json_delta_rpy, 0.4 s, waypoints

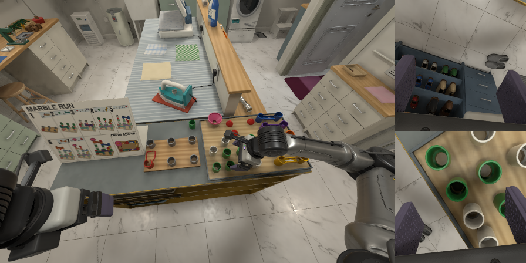R 371 -237 155, 22 27 -94, 85 -52 5, 94. L 300 205 339, 0 0 -100, 0 -100 0, 94. Base. Head -18 57. Camera 226 -21 657, 51 -17 -84, -31 -95 0

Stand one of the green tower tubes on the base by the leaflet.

{"right": {"position": {"x": -13.8, "y": 3.7, "z": -1.4}, "rotation": {"roll": -1.2, "pitch": 3.6, "yaw": 3.6}}, "left": {"position": {"x": 0.2, "y": -0.5, "z": 0.1}}, "base": {"forward": 0.0, "left": 0.2, "turn_left": 0.0}}
